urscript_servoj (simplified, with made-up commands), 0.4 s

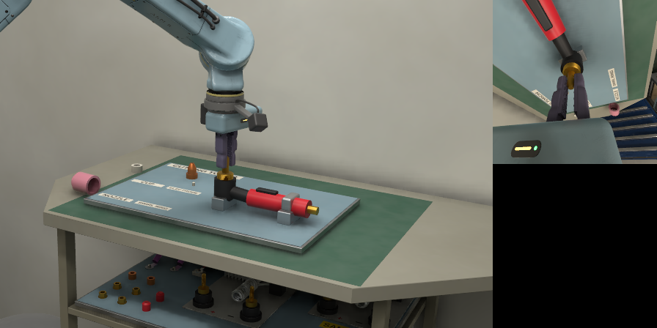R joints 55 39 16 86 -30 66 -130, 464 -403 99, 1 -1 -100, -97 23 -1, 10. Torso joints 492. Camera -591 -971 443, 86 43 -28, 45 -89 4
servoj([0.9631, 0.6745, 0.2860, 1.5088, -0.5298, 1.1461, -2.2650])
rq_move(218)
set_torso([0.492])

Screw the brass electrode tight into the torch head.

servoj([0.8469, 0.6603, 0.1092, 1.5102, -0.3866, 1.1315, -1.6258])
rq_move(255)
